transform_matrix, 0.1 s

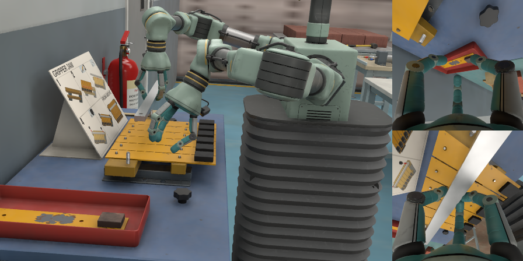R 514 -20 168, 0 -1 -100, -100 0 0, 21, tips 0 -30 147, 9 10 142, -7 10 142. L 441 369 155, 44 26 -86, -89 22 -39, 49, tips 0 36 145, 27 -16 145, -27 -16 145. Base. Camera 315 1422 516, 4 -95 -30, -100 -6 5
right matrix: 0.001 -1.000 0.003 0.514 -1.000 -0.001 -0.011 -0.020 0.011 -0.003 -1.000 0.168; gripper: 0.021; thumb: 0.000 -0.030 0.147; index: 0.009 0.010 0.142; middle: -0.007 0.010 0.142
left matrix: -0.091 -0.892 0.443 0.441 -0.939 0.225 0.260 0.369 -0.332 -0.392 -0.858 0.155; gripper: 0.049; thumb: 0.000 0.036 0.145; index: 0.027 -0.016 0.145; middle: -0.027 -0.016 0.145
base: 0.000 0.000 0.000

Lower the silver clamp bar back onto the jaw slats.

right matrix: 0.001 -1.000 0.012 0.528 -1.000 -0.002 -0.006 0.048 0.006 -0.012 -1.000 0.161; gripper: 0.005; thumb: 0.000 0.006 0.127; index: 0.009 -0.013 0.135; middle: -0.007 -0.013 0.135
left matrix: -0.087 -0.829 0.552 0.458 -0.907 0.295 0.300 0.431 -0.412 -0.475 -0.778 0.158; gripper: 0.062; thumb: 0.000 0.039 0.147; index: 0.034 -0.020 0.147; middle: -0.034 -0.020 0.147
